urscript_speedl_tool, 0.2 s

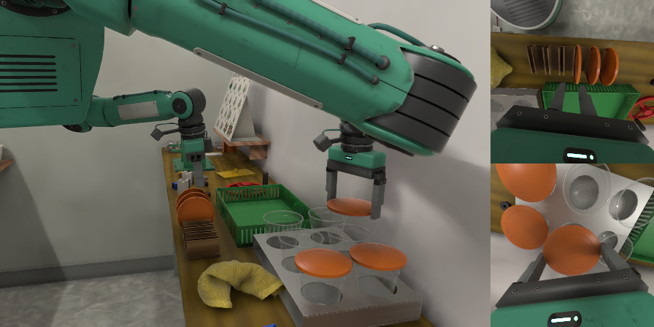R 228 280 786, 0 100 1, -62 -1 79, 102. L -120 291 1007, 11 99 6, -11 -5 99, 26. Base. Camera 452, 0 23 97, 100 0 0

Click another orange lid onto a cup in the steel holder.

speedl(in_tool([0.000, 0.000, 0.000, 0.00, 0.00, 0.00]), a=5) # right
rq_move(42) # right
speedl(in_tool([0.039, 0.033, 0.011, 0.14, 0.35, -0.38]), a=5) # left
rq_move(195) # left
set_base([0.000, 0.000, 0.00])
